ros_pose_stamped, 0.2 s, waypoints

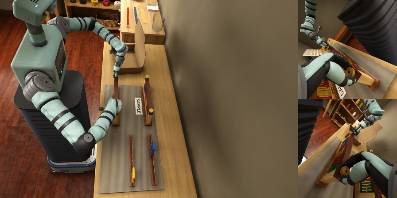R 362 -104 982, 0 -1 -100, 23 97 -1, 27, tips 13 19 105, 20 59 105, 5 60 105. L 363 207 982, 0 1 -100, 22 98 1, 28, tips 12 -19 105, 20 -59 105, 5 -59 105. Base. Camera 353 -841 2058, 17 60 -78, 99 -9 14
right_pose: {position: {x: 0.3623, y: -0.1036, z: 0.9823}, orientation: {x: 0.113, y: 0.994, z: -0.006, w: 0.001}}
right_gripper: {position: 0.0271}
right_thumb: {thumb_x: 0.0132, thumb_y: 0.0194, thumb_z: 0.1048}
right_index: {index_x: 0.0202, index_y: 0.0586, index_z: 0.1052}
right_middle: {middle_x: 0.0050, middle_y: 0.0595, middle_z: 0.1053}
left_pose: {position: {x: 0.3631, y: 0.2066, z: 0.9824}, orientation: {x: -0.108, y: -0.994, z: -0.005, w: 0.001}}
left_gripper: {position: 0.0281}
left_thumb: {thumb_x: 0.0124, thumb_y: -0.0186, thumb_z: 0.1047}
left_index: {index_x: 0.0201, index_y: -0.0593, index_z: 0.1054}
left_middle: {middle_x: 0.0050, middle_y: -0.0593, middle_z: 0.1050}
base: {forward: 0.0000, left: 0.0000, turn_left: 0.000}

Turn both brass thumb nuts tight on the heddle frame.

right_pose: {position: {x: 0.3628, y: -0.1026, z: 0.9829}, orientation: {x: -0.103, y: 0.995, z: 0.000, w: -0.003}}
right_gripper: {position: 0.0272}
right_thumb: {thumb_x: 0.0132, thumb_y: 0.0191, thumb_z: 0.1048}
right_index: {index_x: 0.0202, index_y: 0.0584, index_z: 0.1052}
right_middle: {middle_x: 0.0050, middle_y: 0.0590, middle_z: 0.1053}
left_pose: {position: {x: 0.3628, y: 0.2059, z: 0.9822}, orientation: {x: 0.107, y: -0.994, z: -0.001, w: 0.000}}
left_thumb: {thumb_x: 0.0126, thumb_y: -0.0187, thumb_z: 0.1047}
left_index: {index_x: 0.0201, index_y: -0.0592, index_z: 0.1054}
left_middle: {middle_x: 0.0050, middle_y: -0.0594, middle_z: 0.1049}
base: {forward: 0.0002, left: 0.0001, turn_left: 0.000}
